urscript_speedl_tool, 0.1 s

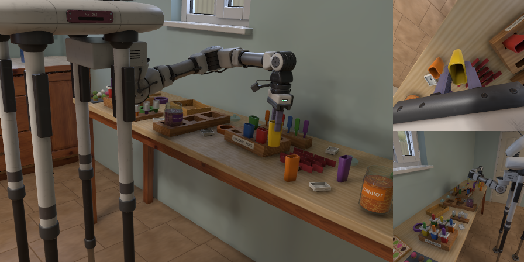R 293 379 1251, 0 100 1, -11 -1 99, 27. Base. Camera 1407, 1 31 95, 100 -4 0

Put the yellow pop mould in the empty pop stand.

speedl(in_tool([0.002, 0.061, -0.092, 0.00, -0.01, -0.74]), a=5)
rq_move(205)
set_base([0.000, 0.000, 0.00])
